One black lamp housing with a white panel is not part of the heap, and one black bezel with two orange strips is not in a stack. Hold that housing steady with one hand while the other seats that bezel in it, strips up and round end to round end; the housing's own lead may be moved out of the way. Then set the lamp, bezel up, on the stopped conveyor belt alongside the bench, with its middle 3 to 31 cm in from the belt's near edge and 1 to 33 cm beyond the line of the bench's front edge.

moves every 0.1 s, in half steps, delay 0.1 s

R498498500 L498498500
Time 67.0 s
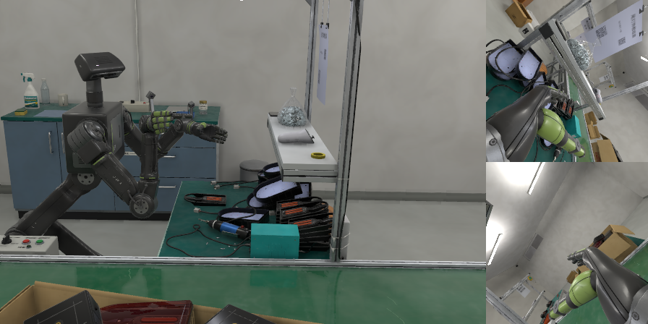C517 R451579633590483460458481412096t515488623i521606624m504606625r487607622l472604602e413667660 L470620753521491403404481482096t515512623i521394624m504394625r487393622l472396602e388669827

Rt500499499i500502499
Rt500492497i500509496m500505498r500503499
Rt498485492i500517490m500513492r500510495l499505497
Rt499480487i500521485m500518487r500513492l499511492
Rt499484487i500514488m500518486r500519485l498517485
Ri500510490
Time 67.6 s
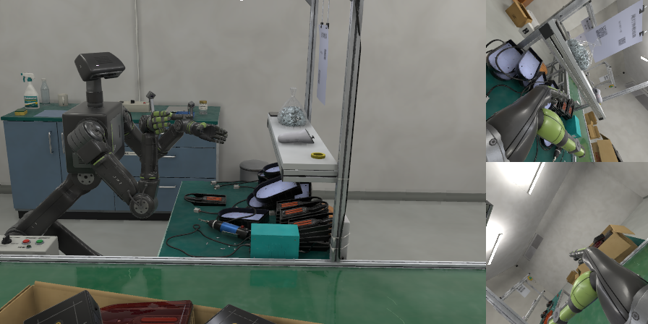C517 R451579633590484460458480412096t514470613i521623615m504621615r487618615l471612597e413667660 L470620753521491403404481481096t515512623i521394624m504394625r487393622l472396602e388669827

Rt501496495m500506495r500510492
Rr500504497l500504495
Rt501501501i500499501m500499501r500499501l500502498 Lt500499500i500501500m500501500r500501500l500501500
R510502503494494504500t501506506i500493506m500495505r500495505l501496504e488506475 L496502498506504494500t500489501i500512501m500512500r500512500l500509505
R531510510483484509500t500508507m500495504e470514453 L496510496513510487500t500488501i500514501r500512500l500508504
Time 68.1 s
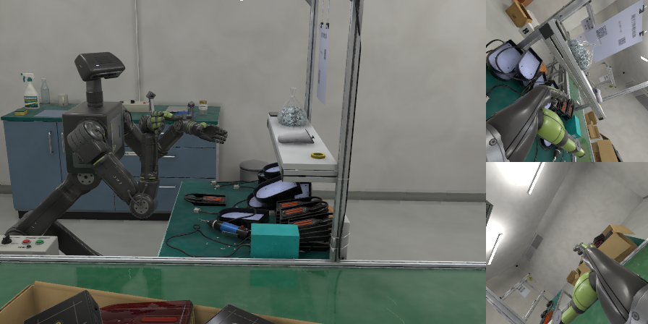C517 R451579633590484460458480412096t515464607i521630608m504630608r487630605l470622588e413667660 L470620753521491403404481481096t515512623i521395624m504394625r487393622l472396602e388669828

R543514515475480512500t500504504i500493505m500495504r500494504l501496504 L494516494518516481500t500486501i500513500m500512500r500512500
R545514518473478514500t500502502i500495503m500495504r500494504 L494518496520516481500t500487500i500512500m500512500r500512500l501511503
R545514520473476514500t500501501m500496504r500496503 L494516498522516482500t500488500i500512500m500512500r500512500l500513502
R545516518473476514500t500502501 L494516496522516482500t500488500i500512500m500512500r500512500l500512501
R543518515475478512500m500499500 L494516496520514481500t500489500i500512500m500512500r500512500l500508499
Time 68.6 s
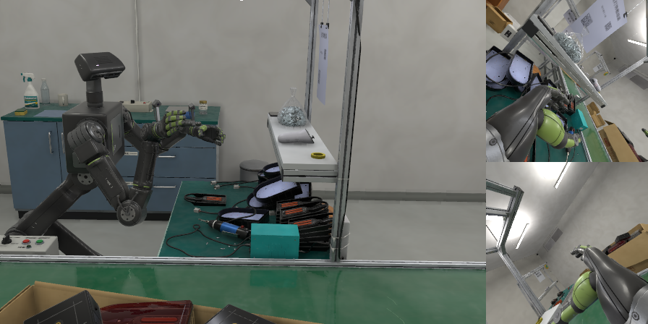C517 R462583638597488481478458412096t515471614i521620615m504622616r487621612l471617592e403671647 L469625752507505400400498493061t515491624i521417625m504414625r488414622l473414610e387662835

R541518517475478512500t500504502i500497502m500497501e461488433 L494516496520516479500t500490500i500505500m500512500r500512500l500508499
R539518517475478514500t500501500i500500501m500499500 L494516494520516479500t500492500i500505500m500505500r500505500l500503500
R539520517473478514500t500504502i500498501m500498501 L494516494520516481500t500498500i500503500m500504500r500504500l500504500
R539522519473476514500t500499500i500501499m500501500 L492516493522516482500t500501500i500501500m500501500
R539522519473476514500i500501499 L492516493522516482500t500494498i500504499m500504499
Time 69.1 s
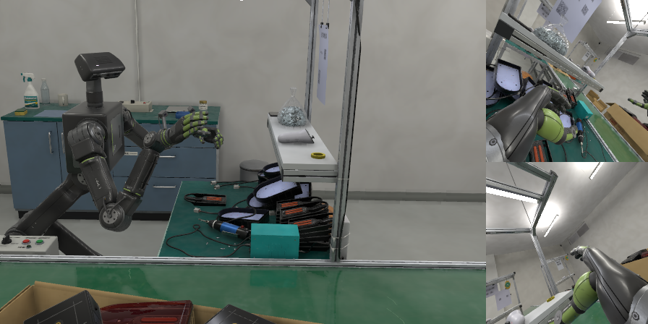C517 R474589644600498504502436423096t515475615i521619616m504619617r487621613l471617592e393668631 L467630750495523403402516509035t515478625i521428625m504428625r488427622l473425609e390659837

R537522517475478514500 L494516494520514481500t500499500i500501500m500501500
R537522519473478512500e471440430 L494516496520514479500t500492499i500504500m500502500
R534522521473476512500e467402405 L492516495522516480500t501488498i500507499m500503499
R533524519473476514500e469380407 L492516493522516482500t500502500i500499500m500499500
R531526518475478514500e478382428 L492516493520516481500
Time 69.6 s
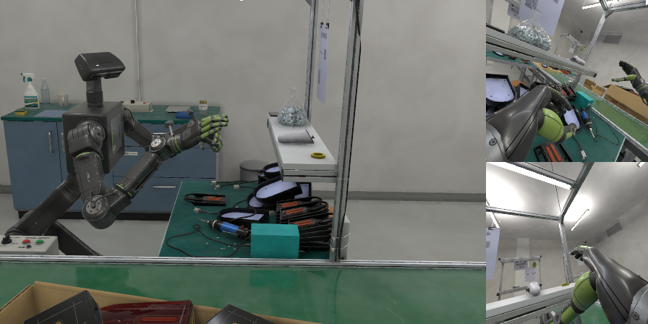C517 R485597650596514525526421444096t515474615i521619616m504620617r487621613l471617592e385653612 L465636749487543411409530527023t515471623i521433625m504431625r488429622l473427609e393658836

R531528518475478512500e488394451 L492516495520516481500
R531530518473478514500e498410470 L492518495520516481500t500503501
R530528520473478514500e506420480 L492516493520516481500
R529528520473478514500e511432489 L492516493522516482500
R527532520473476514500e513438493 L492516493522514482500
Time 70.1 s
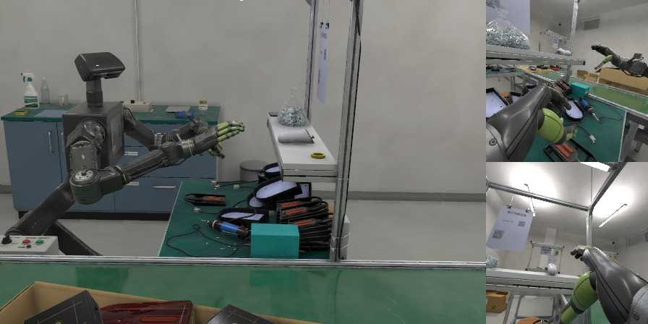C517 R495607657585536539548416475096t515474615i521619615m504620617r487621613l471617592e383623599 L464643747483564425422538549032t515477624i521430625m504429625r488429622l473427609e398656834

R525534520473476512500e520442500 L492516493520514481500
R524532522473478512500e526448504 L490516493520516479500
R524534524473478514500e529452508 L490516495520516479500e508494497
R524536526473478514500e533456513 L490518495520516481500e514492495
R522538524473478514500e535458517 L492518493520516481500
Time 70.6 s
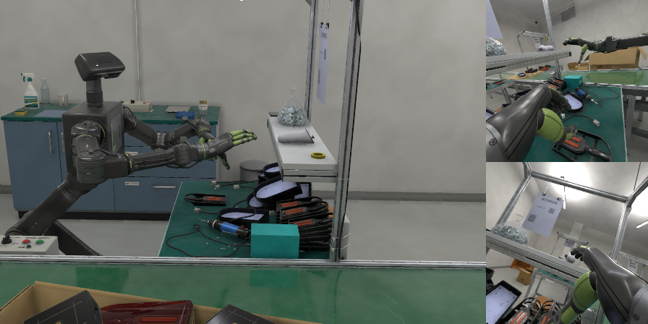C517 R502619663569557544560420508096t515474615i521619615m504620617r487621613l471617592e390609600 L462648746487579441437540567032t515477625i521430625m504429625r488429622l473427609e402654833

R520538524473478514500 L492518493520516481500
R518538523473478512500 L490516493522516482500
R518542523473478514500e544480526 L489518493522516482500
R518544525475478514500 L490516493520514481500
R518546525475478514500 L490518493520514481500
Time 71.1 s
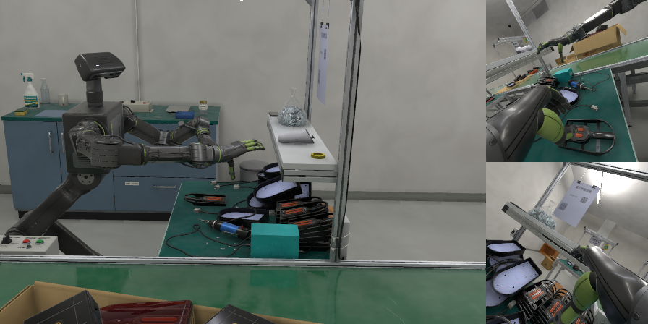C517 R507631669551575541564435540096t515474615i521619615m504620617r487621613l471617592e401602606 L460654744494591459455534583032t515477625i521430625m504429625r488429622l473427609e406652831

R516546525473478512500e544510530 L490518493520516481500
R514546525473478512500 L490518493520516481500
R512550525473478514500 L489518493520516481500
R512550527473478514500 L488518495520516481500
R510552527473478514500 L488518495520516479500
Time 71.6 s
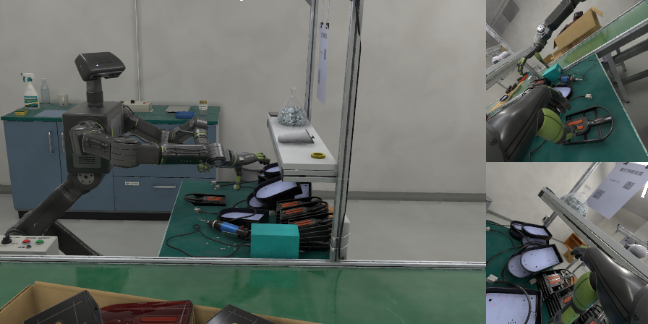C517 R510644674535588531560453565096t515474615i521620615m504620617r487621613l471617592e411604614 L459660743505597475472525593032t515477625i521430625m504429625r488429622l473427609e408650830

R510554527473478514500 L490520493520516479500
R508554527473478512500 L490520493520516481500
R506556527473478512500e547504562 L489520493520516481500
R506556527473478514500e545506570 L489520493520516481500
R506554527475480512500e546512574 L489518493520514481500
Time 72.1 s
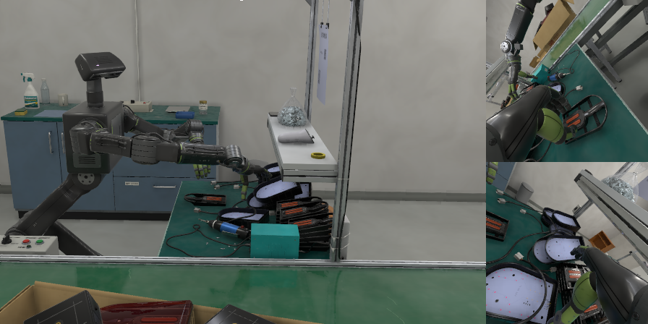C517 R512661681518598513547480586096t515474615i521619615m504620617r487621613l471617592e425605628 L457666742520598492490510599032t515477625i521430625m504429625r488429622l473427609e411649828

R502542520481484509500e534514559 L492512495515510487500
Re514508527 L496504498506506494500
L496500500
hold
hold
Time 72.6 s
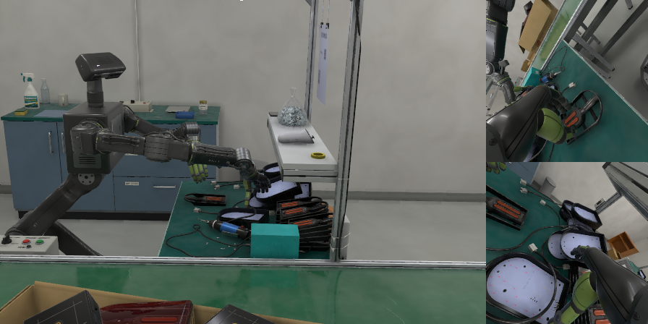C517 R513670684510599502538494592096t515474615i521620615m504620617r487621613l471617592e431607639 L456669741529596500499500600032t515477625i521430625m504429625r488429622l473427609e412649827

hold
hold
hold
L498496502
hold
hold
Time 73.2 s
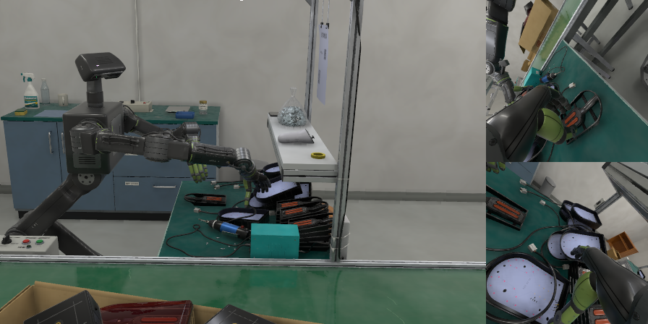C517 R513670684510599502538494592096t515474615i521620615m504620617r487621613l471617592e431607639 L456669741529596500499500600032t515477625i521430625m504429625r488429622l473427609e412649827

R496500498 L496502498
R495514484498502500500 L483520481
R494532471 L471540466500502498500
R494540471 L471550464500504498500
R496540480 L476550472
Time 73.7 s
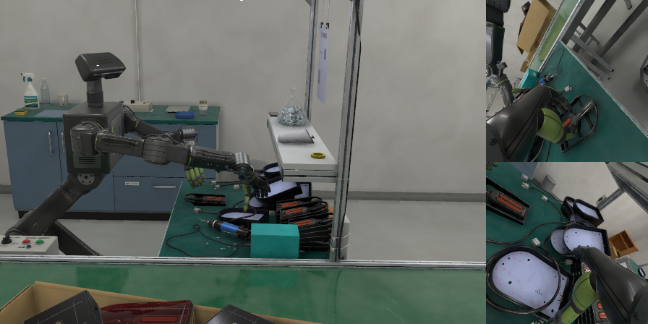C517 R512676680510599501539495592096t515474615i521619615m504620617r487621613l471617592e430611637 L451676735529596500500500600032t515477625i521430625m504429625r488429622l473427609e411654824

R497536490 L487546485
R496532498 L494542498
R498524504 L498532502
R498516502 L498520502
R498508502 L498508500
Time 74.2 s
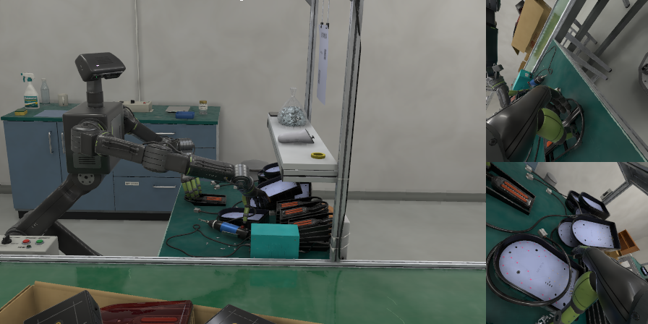C517 R512684678510599501539495592096t515474615i521619615m504620617r487621613l471617592e430616638 L450686734529596500500500600032t515477625i521430625m504429625r488429622l473427609e407658823

hold
hold
Rt500502501i500495503m500495503r500494504l500496504 L498498502t500494500i500504500m500505500r500505500l500505500
Rt500505503
Rt500505503i500496503m500495503r500494504l500496504 Li500504500m500505500r500505500l500505500
Ri500497503m500495503r500495503l500495504 Lt500495500i500504500m500505500r500505500l500505500
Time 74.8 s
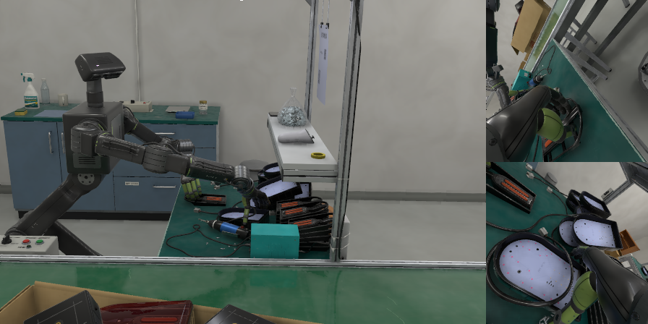C517 R512685678510599501539495592096t515476616i521616618m504617619r487617616l471614595e430617638 L450687734529596500500500600024t515473625i521433625m504433625r488433622l473431609e407658823

Rt500502501i500496503m500496503r500495503l500495503 Lt500496500i500504500m500505500r500505500l500505500
Rt500502501i500494503m500496503r500495503l500496503 Lt500496500i500505500m500505500r500505500l500505500
Rt500503502i500493504m500495503r500495503l500495503 Lt500495500i500505500m500501500r500505500l500505500
R498498500t500503502i500496502m500495503r500495502l500495503 Lt500500499i500503500r500505500l500505500
Rt500506503i500499500m500494502r500494501l501495503 Lt501484495i500507498m500505498
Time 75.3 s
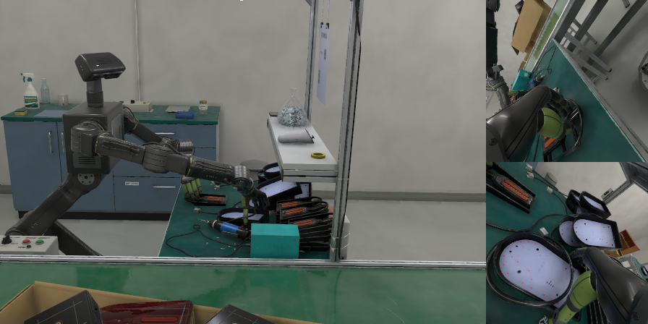C517 R512684679510599502539495592096t515481620i521611622m504609624r488609621l471606601e430617638 L450687734529596500500500600015t515468625i521438626m504438626r488441622l473439609e407658823

Rt500502500i500499500m500499500r500499500 Lt503469486i499515494m500510496
Rt500518504i500489503m500495500r500499500l500498502 Lt505459478i499521490m501513494
Rt501535505i500480506m500490501r500497501 Lm501513494
Rt501547503i499473506m500485501r500493502 Lt505462479i499523490m501514494r500501500l500501500
Rt501544503i499472506
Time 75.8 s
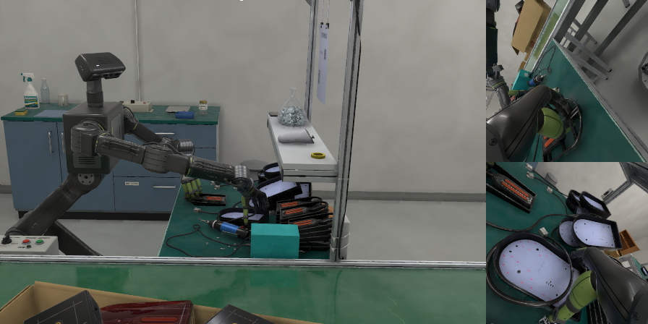C517 R512685678510599501539495592096t515485621i521610622m504608624r487608621l472601604e430617638 L450687734529596500500500600011t516464624i522438625m505438625r488444622l473442609e407658823

Rm500484501r500492502
Rt500543502r501491502
hold
L498496500t504463481i490519491
L498478500502502502500t504469486i490517493m499512496
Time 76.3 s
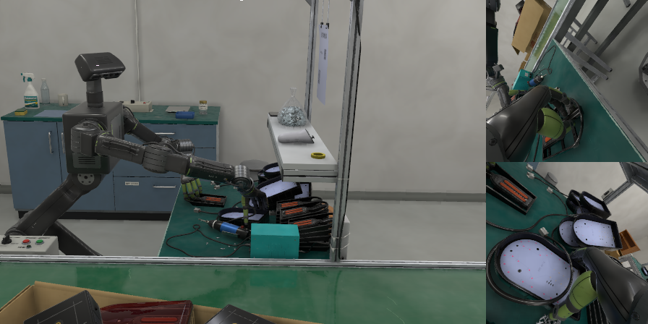C517 R512684678510599501539495592096t515487622i521610622m504609624r488609621l472600605e430616638 L450687734530596500500500600011t516466624i530441625m505438625r488445622l472443609e407658823

L502456494502504502500t504473489i493515494m499510497
Rt499542502i500470506 L510436477502510504500t506477491i499514495m500510496
L517424459502516506500t504479492i500513496m501509496
L524428444501524510500t503481493m501508496
L529444434503528512500t501482493
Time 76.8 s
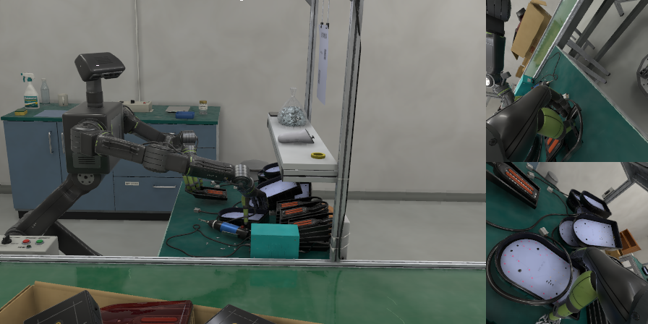C517 R512684678510600500539496592096t515485622i521611622m504609624r488609620l472600605e431616639 L452672727525597498510499600012t517465624i521437626m504439626r488445622l472443609e420650813

L532464428503528512500t501483494m501506497
L532480428503530512500t500484494i499513495
L530488428503530512500
Rt498542502m501482502 L530490428501528512500t500484495i499512496
L525496440502518506500
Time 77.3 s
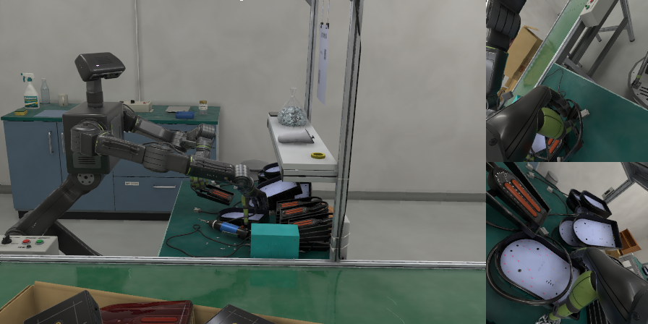C517 R512684678510600500539496592096t516485622i521611622m504609624r488609620l472600605e431616639 L460666709513599496535499594012t516466624i521438625m504439626r488445622l472443609e430642793

L518500453500508502500
L510500477
R498502504
Rt498541502i499469506m500482502r500490503 L500498502500498498500
hold
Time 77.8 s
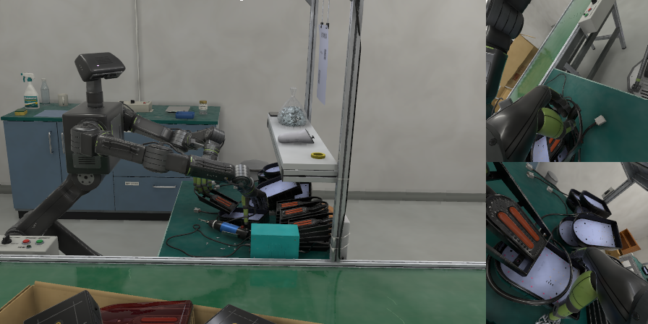C517 R512684678510600500539496592096t515486622i521611622m504609624r488609620l472600605e430616639 L464666698508600496543500590012t516466624i521438625m504439625r488445622l472443609e433638779

hold
Rt498540502r501488503 L504498500490502497500
L510502499480504494500
L512504499477504492500
L510504499476502494500
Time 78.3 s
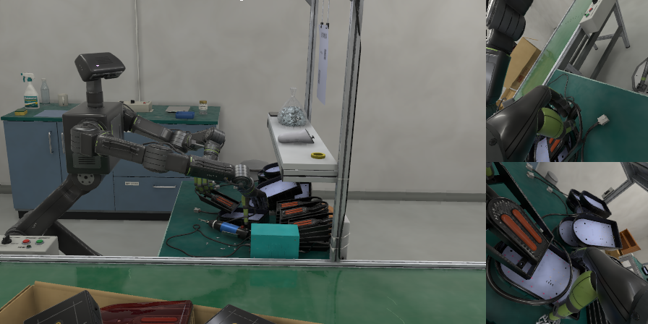C517 R512684678510600500539496592096t516486622i521611622m504609625r488609621l472600605e430616639 L466666697511599487545507589012t516466624i521438625m504439625r488445622l472443609e432641782

L510514499482500499500
L512522501488498501500
Rt497539502 L512518505
L511508509502502498500
L510506505510504495500
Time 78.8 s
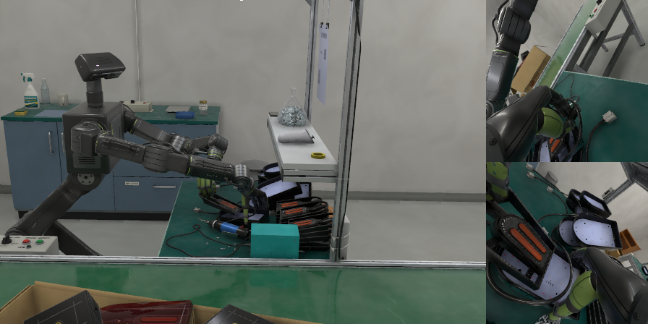C517 R512684678510600500539496592096t516486622i521611622m504609625r488609621l472600605e430616639 L469670697512596475544517588012t516466624i521438625m504439625r488445622l472443609e430645783

L508506495517504493500
L511508489519504491500
L513508487517504489500e512466471
L509504493e509474485
Rt496538502i499468506r501487503
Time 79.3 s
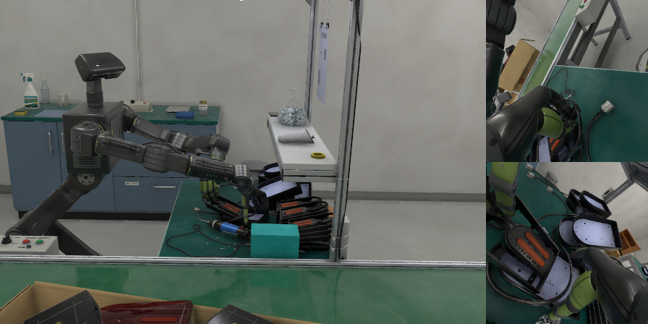C517 R512684678510600500539496592096t515486622i521611622m504609625r488609621l472600605e430616639 L473673695518598489549501587012t516466624i521438625m504439625r488445622l472443609e433638777

L500498502500500500500
Lt500484495
hold
L500498500500500498500
L517504491497500492500e505490492
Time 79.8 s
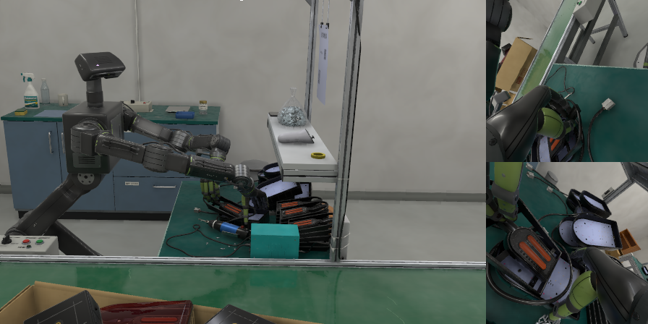C517 R512684678510600500539496592096t515485622i521611622m504609625r488609621l472600605e430616639 L473673695518598489549500587012t515466624i521438625m504439625r488445622l472443609e433638776

L535512483493500487500e509476487
L544514481493500485500e508474479
Rt496537503 L541512483495500486500e504478474
L535510483495500490500e502478470
Rt501552503i499467507m500479501r500492502l500498501 L535506487495500490500e502478470
